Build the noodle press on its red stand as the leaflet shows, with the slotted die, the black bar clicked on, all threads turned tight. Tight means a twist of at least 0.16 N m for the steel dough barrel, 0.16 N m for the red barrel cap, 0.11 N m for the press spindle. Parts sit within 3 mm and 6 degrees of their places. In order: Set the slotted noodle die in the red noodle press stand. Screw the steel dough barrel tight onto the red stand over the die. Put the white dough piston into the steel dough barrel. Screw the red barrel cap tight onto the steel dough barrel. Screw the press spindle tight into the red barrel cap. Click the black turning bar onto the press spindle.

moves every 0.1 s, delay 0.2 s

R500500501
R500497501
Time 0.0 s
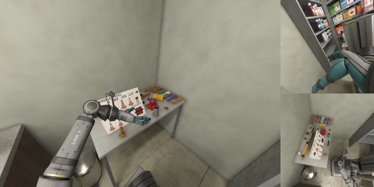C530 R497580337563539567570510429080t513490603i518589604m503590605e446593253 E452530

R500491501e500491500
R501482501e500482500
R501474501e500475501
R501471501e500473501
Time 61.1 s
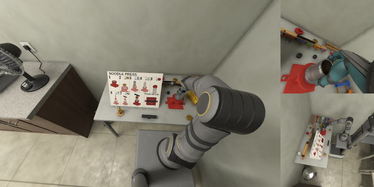C554 R575637356500600500555500584060t513503605i518575606m503576606e544544272 E503554

R501500500500477500500
R501500501500474500500
R500500501500471500500
R500499501501470500500e522505498
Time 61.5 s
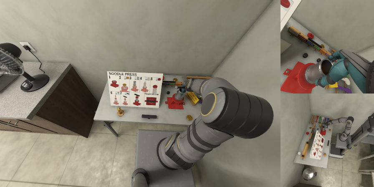C554 R576637356500600499529501596060t513503605i518575606m503576606e548545271 E503554

R500499501501468501500
R501498501501459501500
R501499500500448500500
R501500500500440500500
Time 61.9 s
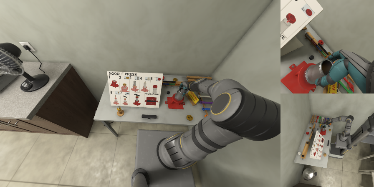C554 R575637356500600500489500599060t513503605i518575606m503576606e557547271 E503554

R501501499500437500500
R501501499500437500500
R501501499500437500500
R501501500499437500500
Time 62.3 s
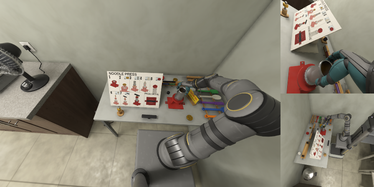C554 R575637356500600501423500564060t513503605i518575606m503576606e574556278 E503554

R501500500499438500500
R501500500499438499500
R501500500500439499500
R500499500500447500500
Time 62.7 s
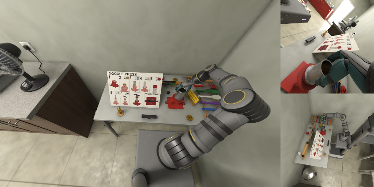C554 R576637356500600501401500489060t513503605i518575606m503576606e581569292 E503554

R500499500499459500500
R499499500499476499500
R500499500500489499500
hold
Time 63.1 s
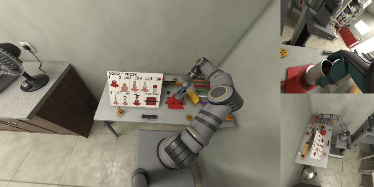C554 R576637356500600500427500432060t513503605i518575606m503576606e578576301 E503554

R500499500500500500500
hold
Ri500499500m500498500
R500500500t500503500i500497500m500495500
R500501500
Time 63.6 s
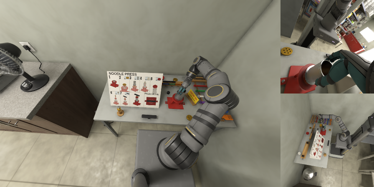C554 R576637356500600500430500428060t513503605i518575606m503575606e578576301 E503554

R500501500500501500500t500503500i500497500m500495500
Rt500503500i500497500m500494500
R500500500500502500500t499503500i500497500
R500499500500502500500t499503500i500496500m500494500
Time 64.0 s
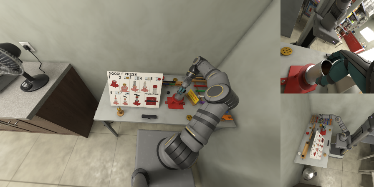C554 R576637356500600500430500429052t513506605i518572606m503569606e578576301 E503554

R500499500500504500500t500503500i500496500m500499500
R500500500500506500500t500499499i500496499m500500499
R500500500500515500500i500495500
R500500500500527500500t501506500i500497500m500495499
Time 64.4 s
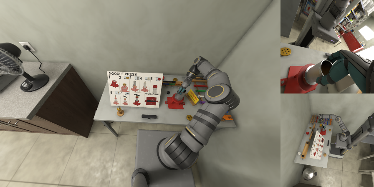C554 R576637356500600500427500432048t512507605i518568606m503568606e578575301 E503554

R500499500500542500500t501514499i499492499m500493499
R500500500501553500500t501521498i499487498m500491498
R499499501501560500500
R499499501500563501500t501521497i499486498m501489498
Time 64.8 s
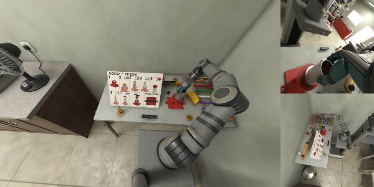C554 R576637356501600500404501473044t513509604i518566605m503567605e580570293 E503554

R500499501500564501500
R500499501500564501500
R500499501500563500500
R500500501500563500500
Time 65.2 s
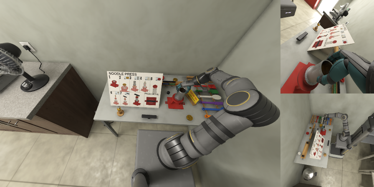C554 R575637356500600500414500551044t513509605i518565606m503566606e575557279 E503554

R501500501500563500500
R501500500500562500500
R501499499501551500500
R501500499501537499500
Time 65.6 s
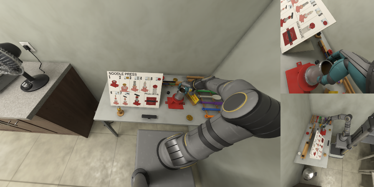C554 R575637356500600499478500598044t512509605i518565606m503566606e558547272 E503554

R501500499500528500500
R501500499499525500500
R500500499499524500500
R500500499500523500500
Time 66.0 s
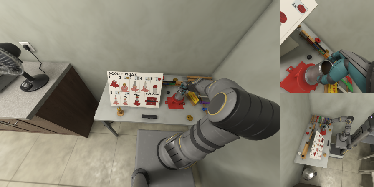C554 R576637356500600500521500598044t513510605i518566606m504567606e549545271 E503554

R500500499500523500500
R500500499500523500500
R500500499499523499500
R500500499499523499500
